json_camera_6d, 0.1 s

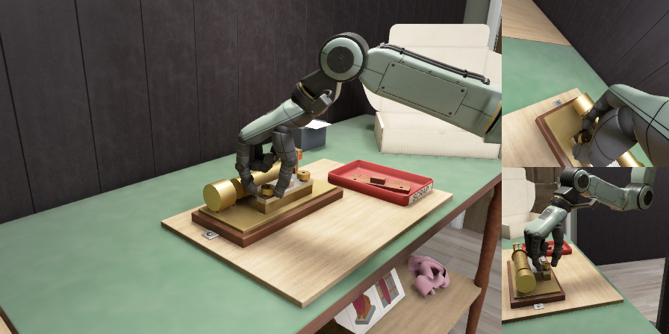R 26 35 769, 0 94 34, -93 -12 35, 16, tips 19 31 149, 20 81 150, 8 52 89, -13 49 79. Camera 386, 0 -94 -34
{"arm": {"position": [0.026, 0.035, 0.769], "rotation": [-0.372, 0.319, -0.872, -0.928, -0.123, 0.351], "gripper": 0.016, "thumb": [0.019, 0.031, 0.149], "index": [0.020, 0.081, 0.150], "middle": [0.008, 0.052, 0.089], "ring": [-0.013, 0.049, 0.079]}}

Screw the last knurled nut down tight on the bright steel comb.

{"arm": {"position": [0.031, 0.033, 0.775], "rotation": [-0.374, 0.316, -0.872, -0.927, -0.123, 0.353], "gripper": 0.015, "thumb": [0.020, 0.032, 0.149], "index": [0.020, 0.081, 0.150], "middle": [0.008, 0.052, 0.089], "ring": [-0.013, 0.049, 0.079]}}
